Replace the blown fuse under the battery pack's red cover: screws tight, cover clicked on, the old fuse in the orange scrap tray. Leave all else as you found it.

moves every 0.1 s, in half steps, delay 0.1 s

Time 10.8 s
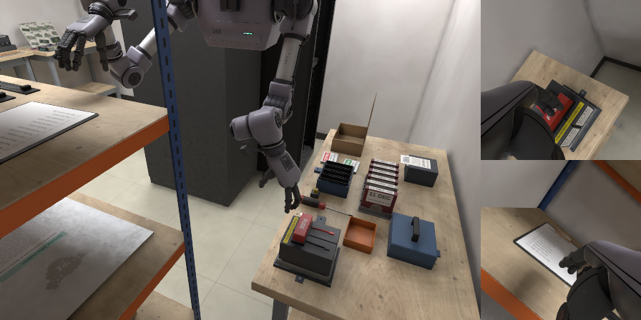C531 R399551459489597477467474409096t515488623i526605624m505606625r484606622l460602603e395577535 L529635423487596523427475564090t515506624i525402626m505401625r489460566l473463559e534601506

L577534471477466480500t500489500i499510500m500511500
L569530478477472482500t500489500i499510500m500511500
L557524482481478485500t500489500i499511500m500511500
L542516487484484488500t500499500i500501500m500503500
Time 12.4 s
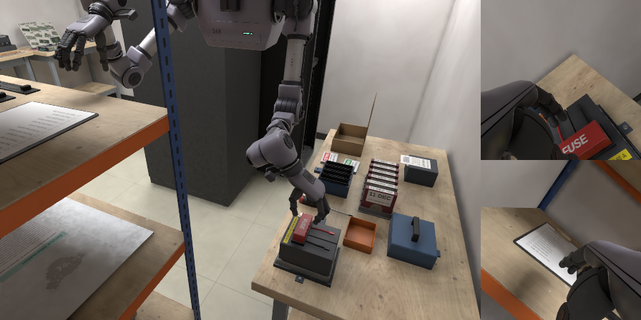C531 R399551459489597477467474409096t515488623i526605624m505606625r484606622l460602603e395577535 L549646415500600500410500543046t515484624i523423626m505423625r489459566l473462560e544602506

L500548500
L500540500
L500528500
L500514500
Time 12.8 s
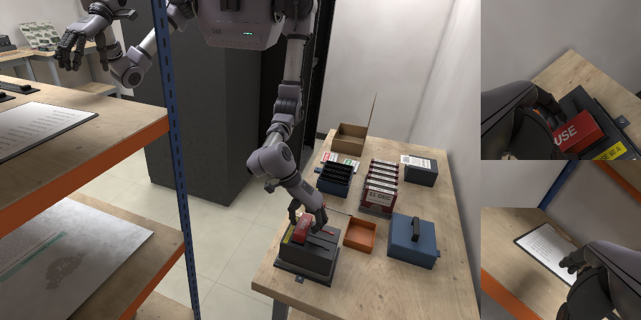C531 R399551459489597477467474409096t515488623i526605624m505606625r484606622l460602603e395577535 L548655415500600500410500543046t515484624i523423626m505423625r489459566l473462560e544602506

hold
L500500500
hold
Lt500498500i500503500m500502500
Lt500495500i499506500m500505500
Lt500495500
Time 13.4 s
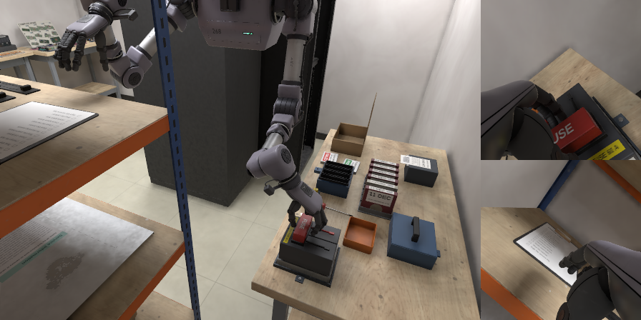C531 R399551459489597477467474409096t515488623i526605624m505606625r484606622l460602603e395577535 L548656415500600500410500543044t515483624i523424626m505424625r489459566l473462560e544602506

Lt500495500i499506500m500505500
Lt500496500i499506500m500505500
Lt500499500i499506500
Lt500501500i499506500m500505500
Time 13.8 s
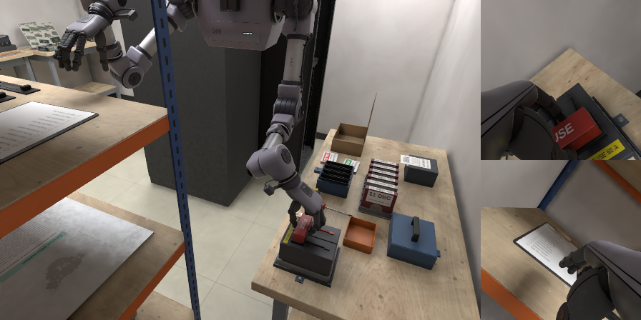C531 R399551459489597477467474409096t515488623i526605624m505606625r484606622l460602603e395577535 L548656415500600500410500543032t515478624i522432626m505431625r489459566l473462560e544602506

Li499507500m500505500
Li500501499
Lm500505500
Lt501488498i499508498m500503499r500500499l500500499
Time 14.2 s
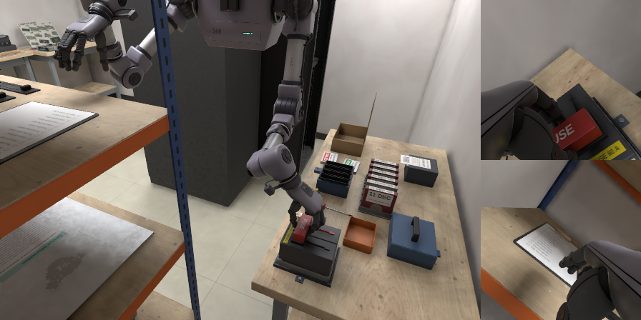C531 R399551459489597477467474409096t515488623i526605624m505606625r484606622l460602603e395577535 L549656415500600500410500543031t515480625i522435626m505435625r489459566l473462560e544602506

Lt502474493i499516496m500510495r500500497l500500498
Lt504462486i498522492m500517491l500500497
Lt504461485i498523491m500518491r500500497
Li498523491r500500497l500500498
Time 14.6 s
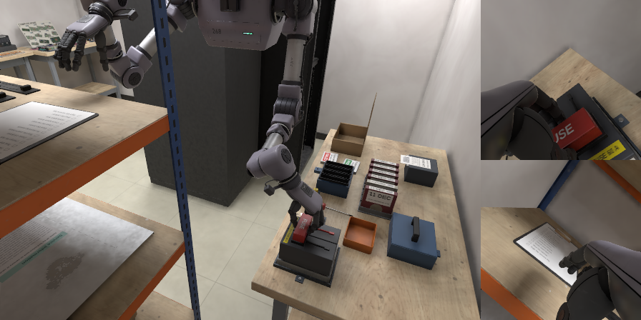C531 R399551459489597477467474409096t515488623i526605624m505606625r484606622l460602603e395577535 L548656415500600500410500543026t515477624i522436626m505436625r489459563l473462557e544602506

Lm500518492l500500498
Lr500500497l500500498
L500496500l500500498
L500492500r500499497l500499498
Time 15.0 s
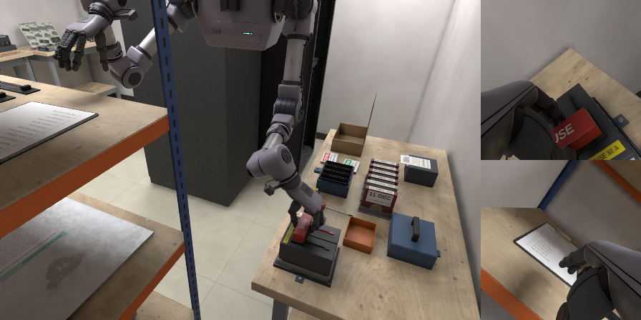C531 R399551459489597477467474409096t515488623i526605624m505606625r484606622l460602603e395577535 L548656415500600500410500543026t514477624i522436626m505436625r489459560l473462555e544602506

L500488500
L500484500i498524491r500499498l500499498
L500486500
L500484500r500499498l500499498
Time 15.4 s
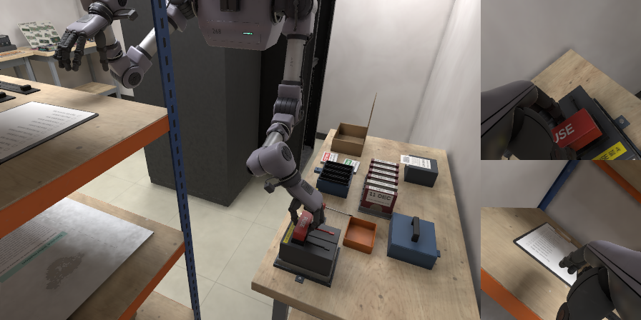C531 R399551459489597477467474409096t515488623i526605624m505606625r484606622l460602603e395577535 L548654415500600500410500543026t514477624i522436626m505436625r488458557l473461553e544602506

L500478500
L500470500
L500466500
L500466500t506461485l500499500
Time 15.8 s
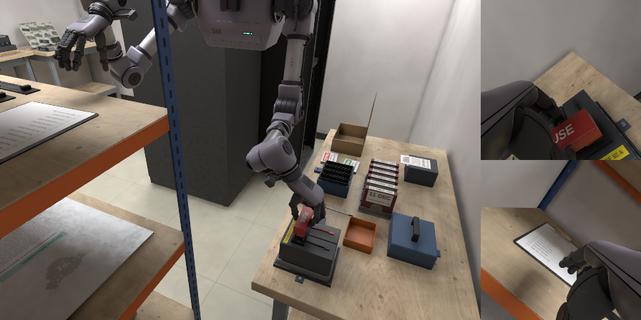C531 R399551459489597477467474409096t515488623i526605624m505606625r484606622l460602603e395577535 L548649415500600500410500543026t514477624i522437626m505436625r488457556l472460551e544602506

L500476500
hold
hold
hold
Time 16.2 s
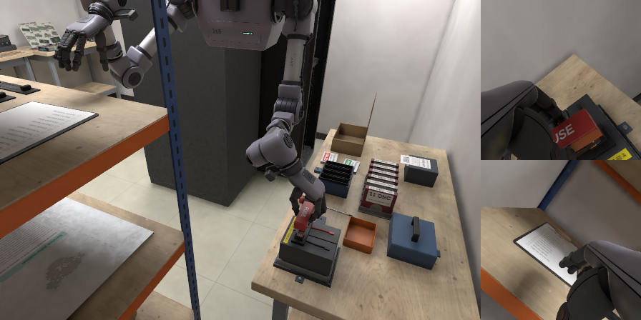C531 R399551459489597477467474409096t515488623i526605624m505606625r484606622l460602603e395577535 L548645415500600500410500543026t514477624i522437626m505436625r488457556l472460551e544602506

hold
L529498491500504500500
L562496482500510500500
L595500476498516501500
L608510471496518501500
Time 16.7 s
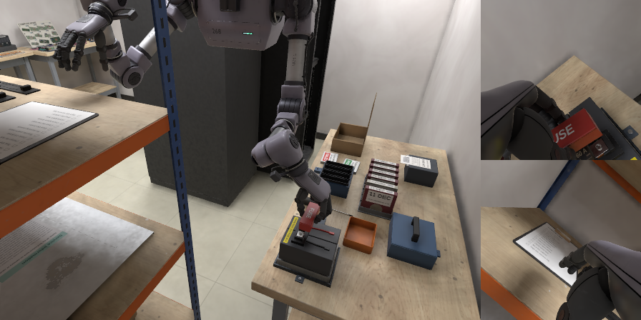C531 R399551459489597477467474409096t515488623i526605624m505606625r484606622l460602603e395577535 L554645414500600500411500546026t514477624i522437626m505436625r488457556l472460551e550602505

L614532470498520501500
L608550471499518503500
L593574476499516503500
L576592482496512501500
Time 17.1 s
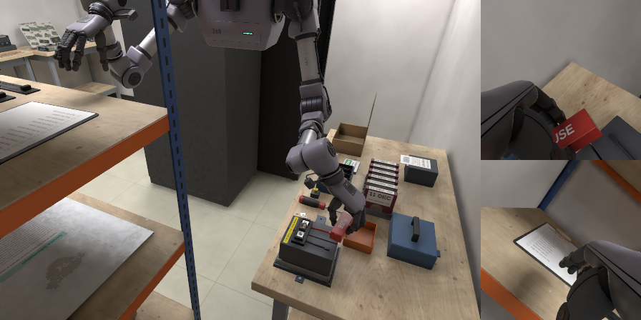C531 R399551459489597477467474409096t515488623i526605624m505606625r484606622l460602603e395577535 L577651407499600499418500558026t514477624i522437626m505436625r488457556l472460551e570599504

L553604487498508501500
L537606490498506501500
L517588494
L506572500
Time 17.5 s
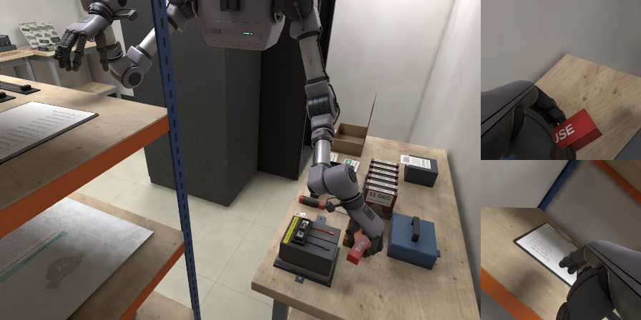C531 R399551459489597477467474409096t515488623i526605624m505606625r484606622l460602603e395577535 L589670404498600498422499563026t514477624i522437626m505436625r488457556l472460551e572597499

L500550500
L497534499
L497516499t507461484i498524490m500517492
L498506501
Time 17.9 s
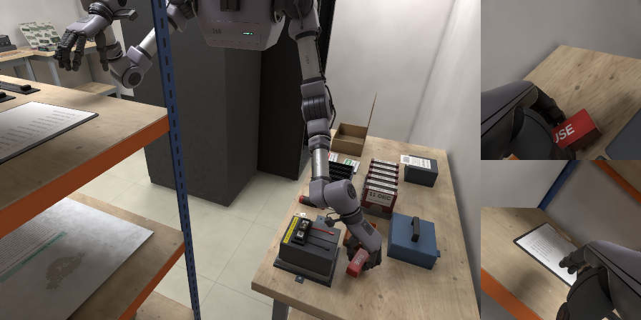C531 R399551459489597477467474409096t515488623i526605624m505606625r484606622l460602603e395577535 L591682404498600498423500563026t514477624i522437626m505436625r488457556l472460551e566596493

hold
hold
Lt504470490i498519493m500512495
Lt501489498i499507498m500504498
Lt500501500i500499500m500499500
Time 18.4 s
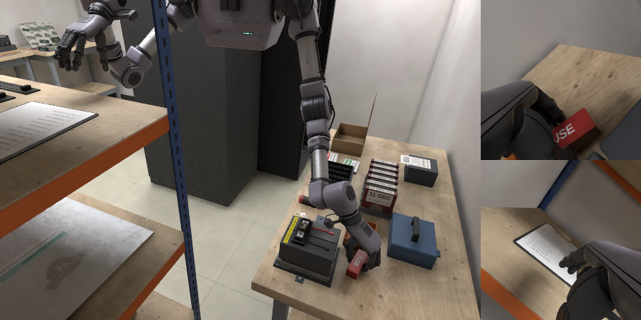C531 R399551459489597477467474409096t515488623i526605624m505606625r484606622l460602603e395577535 L590683404498600498423500563026t515477624i522437626m505436625r488457556l472460551e566596493

hold
Li500499500m500499500
Lt500500499i500499500m500499500
Lt500502500i500497500m500497500
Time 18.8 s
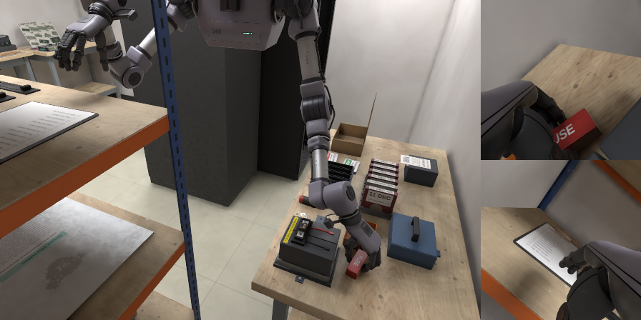C531 R399551459489597477467474409096t515488623i526605624m505606625r484606622l460602603e395577535 L590683404498600498423500563030t515480624i522435626m505435625r488457556l472460551e566596493

Lt500504500i501492499m500493500r500501503l500501502
Lt500506500i501490499m500491500r500502506l500501504
Li501490499m500491500r500502508l500501504
L500500500t500501500i501495500l500501505
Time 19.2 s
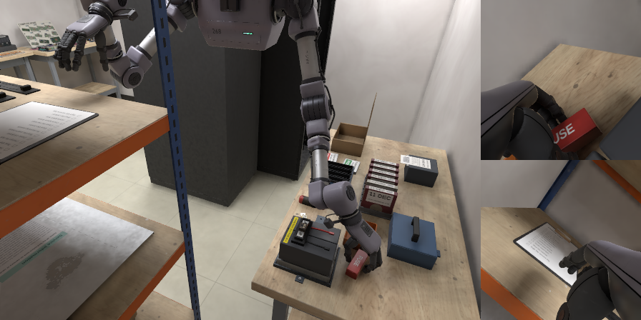C531 R399551459489597477467474409096t515488623i526605624m505606625r484606622l460602603e395577535 L590683404498600498423500563040t515483624i523428626m505428625r488459558l472460553e566596493

Lr500500504
Lr500500503l500501503
L500494500t500499500l500501502
L500486500
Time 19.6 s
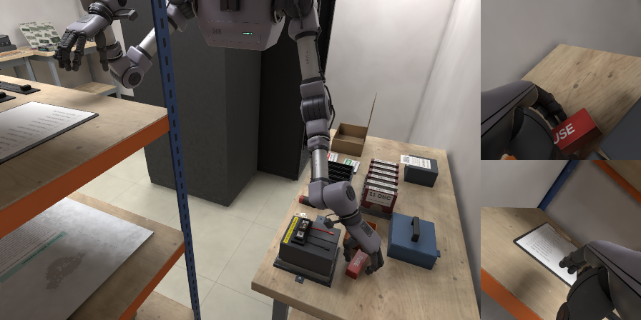C531 R399551459489597477467474409096t515488623i526605624m505606625r484606622l460602603e395577535 L590683404498600498423500563047t515484624i523423625m505423625r489460565l473461558e566596493

L500468500
L500452500
L501444502499502498500
L500440506501506496500
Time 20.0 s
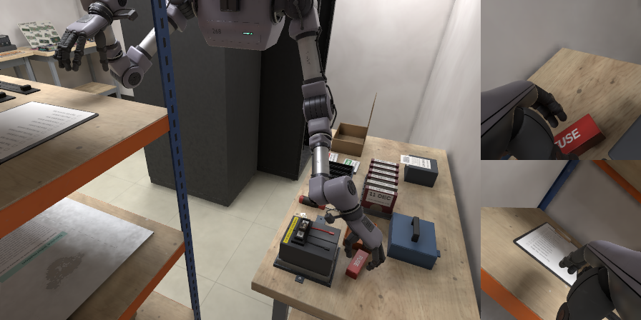C531 R399551459489597477467474409096t515488623i526605624m505606625r484606622l460602603e395577535 L590677404498600497423500563047t515484624i523423625m505423625r489460566l473462559e569597497

L497432522503512489500
L491430543506524479500
L483448577510540465500
L476474602512554452500
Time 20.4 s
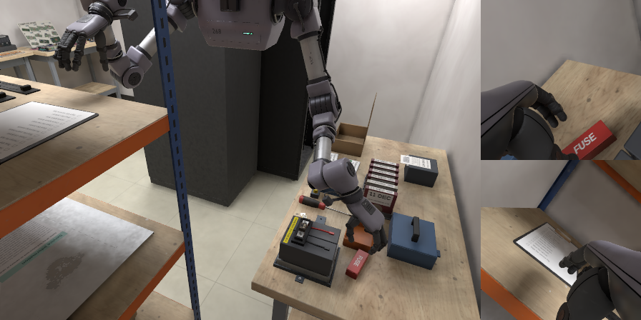C531 R399551459489597477467474409096t515488623i526605624m505606625r484606622l460602603e395577535 L590663408506600499429505570047t515484624i523423625m505423625r489460566l473462559e577598507

L468502617511560450500
L463516621511560450500
L462524617512556452500
L460526616511556455500
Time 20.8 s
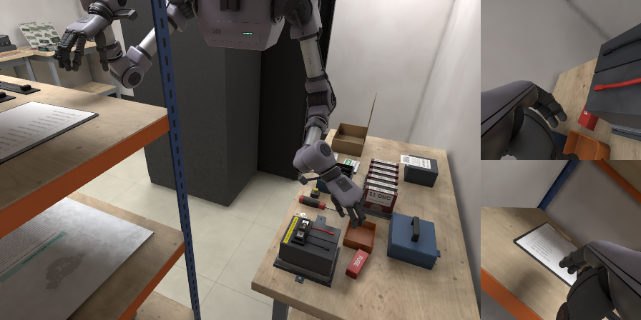C531 R399551459489597477467475409096t515488623i526605624m505606625r484606622l460602603e395577535 L585660431539592497466517592047t515484624i523423625m505423625r489460566l473462559e578601532

L459526614509552457500
L458526612510550459500
L460526603511546463500
L462524596510542465500
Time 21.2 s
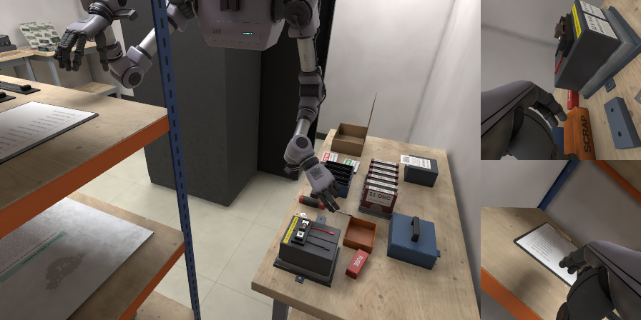C531 R399551459489597477467475409096t515488623i526605624m505606625r484606622l460602603e395577535 L578664454563576484507515599047t515484624i523423625m505423625r489460566l473462559e574598555

L466524591509538470500
L468524577507534475500
L477524558506526479500
L482524542504518486500
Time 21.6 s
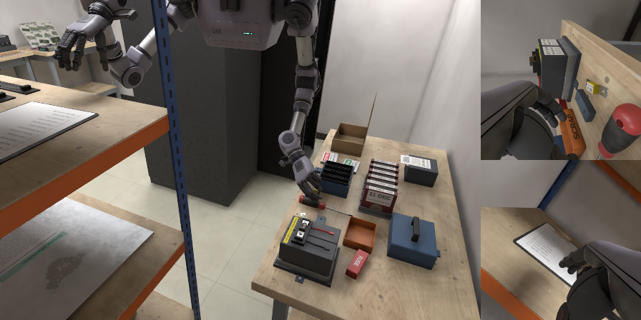C531 R399551459489597477467475409096t515488623i526605624m505606625r484606622l460602603e395577535 L571667471572562469536505593047t515484624i523423625m505423625r489460566l473462559e573593569

L489516525504512492500
hold
hold
hold
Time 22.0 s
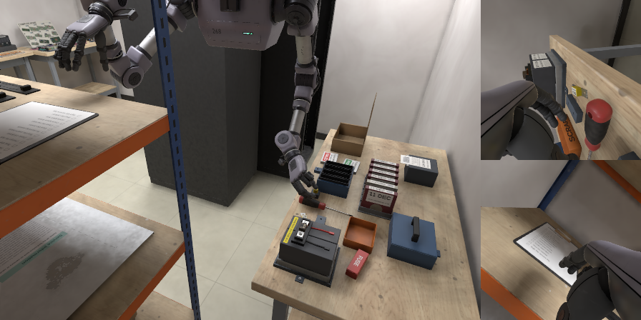C531 R399551459489597477467474409096t515488623i526605624m505606625r484606622l460602603e395577535 L569670477574557464544500590047t515484624i523423625m505423625r489460566l473462559e572591572

hold
L497518499500498500500t500498500i500501500m500501500
L497534499t500493499i500504499m500503499r500500499l500500499
L497546499t500498500i500501500m500501500r500501500l500500501
